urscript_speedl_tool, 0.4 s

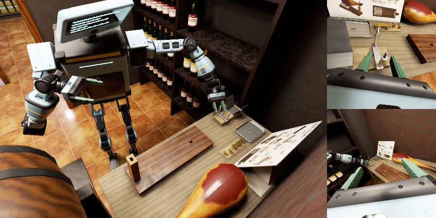R -292 502 613, 99 16 -6, -7 3 -100, 110. L 396 867 869, 20 53 -82, -97 -2 -25, 50. Base. Camera 942, 1 70 71, 100 -1 0

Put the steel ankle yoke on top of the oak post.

speedl(in_tool([0.000, 0.000, 0.000, 0.00, 0.00, 0.00]), a=5) # right
rq_move(0) # right
speedl(in_tool([0.001, -0.001, 0.000, 0.00, 0.00, 0.00]), a=5) # left
rq_move(254) # left
set_base([0.000, 0.000, 0.000])
